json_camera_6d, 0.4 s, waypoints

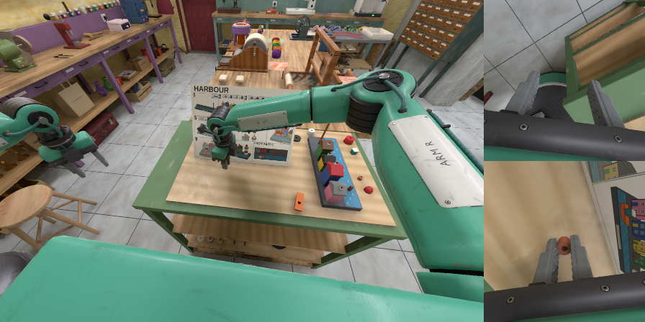R -64 13 649, -1 64 76, 33 -72 61, 15. L -502 24 545, 0 64 77, 73 -52 44, 59. Base. Camera 555, 0 -65 -76
{"right": {"position": [-0.064, 0.013, 0.649], "rotation": [-0.944, -0.258, 0.208, 0.331, -0.720, 0.610], "gripper": 0.015}, "left": {"position": [-0.502, 0.024, 0.545], "rotation": [-0.680, -0.564, 0.469, 0.733, -0.521, 0.437], "gripper": 0.059}, "base": [0.000, 0.000, 0.000]}

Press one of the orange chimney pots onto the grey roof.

{"right": {"position": [-0.026, -0.033, 0.573], "rotation": [-0.940, -0.264, 0.215, 0.340, -0.709, 0.617], "gripper": 0.000}, "left": {"position": [-0.502, 0.024, 0.545], "rotation": [-0.681, -0.564, 0.468, 0.732, -0.525, 0.433], "gripper": 0.059}, "base": [0.000, 0.000, 0.001]}
